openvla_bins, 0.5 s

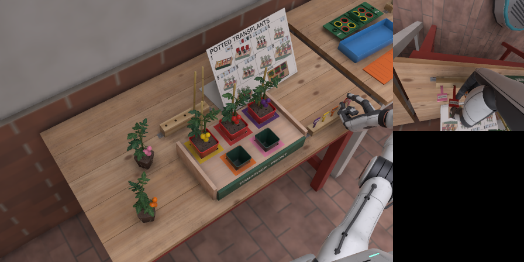R 603 -118 1609, -30 -71 64, -43 70 57, 10, tips 21 43 176, 22 87 178, 9 63 96, -14 59 86, -30 57 77. Base. Camera 2119, 0 -58 -82

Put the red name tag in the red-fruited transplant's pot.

89 108 71 128 128 129 0 129 129 127 128 128 128 128 128 128 128 128 128 128 128 128 128 128 128
